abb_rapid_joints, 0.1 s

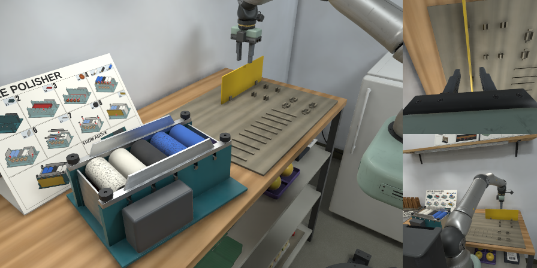R joints 12 59 -13 53 12 69 67, 700 -210 971, 0 0 -100, -100 0 0, 40. Torso joints 573. Base. Camera 34 918 1408, 53 -67 -52, -79 -62 0
MoveAbsJ [11.9,59.0,-13.1,53.0,11.7,69.2,67.0], vmax, fine, tool0;
g_MoveTo 40.3;
Set_torso [573.3];
Set_base [0.0,0.0,0.0];

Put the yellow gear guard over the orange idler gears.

MoveAbsJ [11.8,60.0,-13.0,54.2,11.9,66.9,66.9], vmax, fine, tool0;
Set_base [0.0,0.2,0.0];
